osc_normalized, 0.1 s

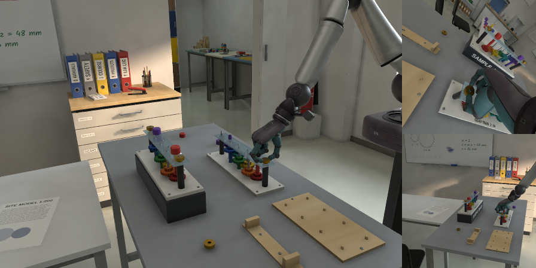R 484 -164 96, 0 0 -100, 99 -15 0, 10, tips 15 31 106, 19 68 107, 6 45 63, -10 43 55, -22 42 51. Base. Camera 1060 591 532, -40 -85 -34, -90 43 -4

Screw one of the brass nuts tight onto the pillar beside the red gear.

[0.001, 0.000, 0.002, 0.000, 0.000, 0.000, 1.00, -0.022, -0.081, 0.041, -0.013, 0.084, 0.050, 0.000, 0.000, 0.000, 0.000, 0.000, 0.000, 0.000, 0.000, 0.000, 0.000, 0.000, 0.000]
